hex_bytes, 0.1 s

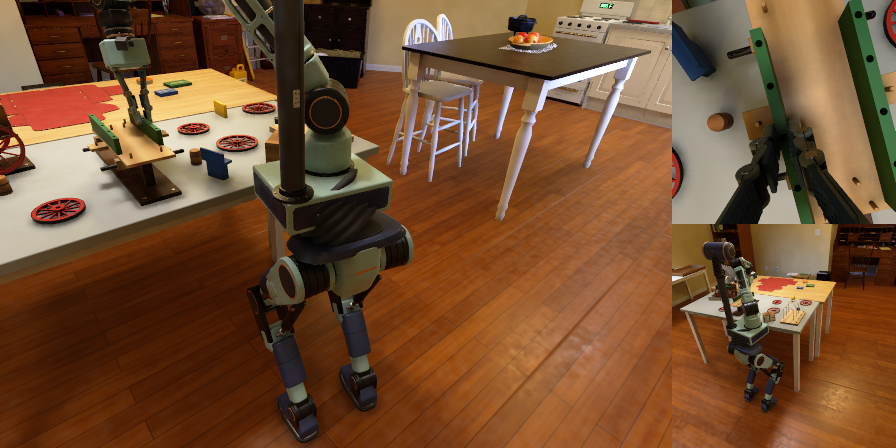R -495 349 1042, 15 96 -21, -76 -2 -64, 11. Base. Camera 1320, 2 54 84, 100 -3 0

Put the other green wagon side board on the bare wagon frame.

800800800800800800D3F800800800
